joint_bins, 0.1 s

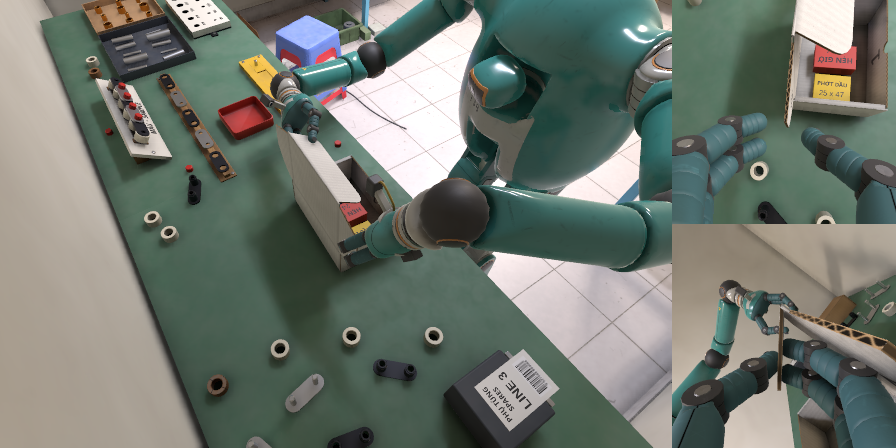R joints 43 31 -11 78 -52 61 -116, 558 -81 197, 20 97 15, 63 -1 -78, 0, tips 0 -10 145, 12 5 145, -12 3 144. L joints 87 59 -57 72 -70 79 -146, 591 187 209, 13 -50 -86, -99 -8 -10, 28, tips 0 23 146, 12 -22 147, -12 -22 146. Torso joints 477. Base. Camera 792 466 751, -27 -51 -82, -88 48 -1

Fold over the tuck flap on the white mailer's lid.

127 133 124 136 128 120 149 0 128 128 128 128 128 128 128 128 128 128 128 128 128 128 128 128 57 128 128 128 128 128 128 128 128 128 128 128 128 128
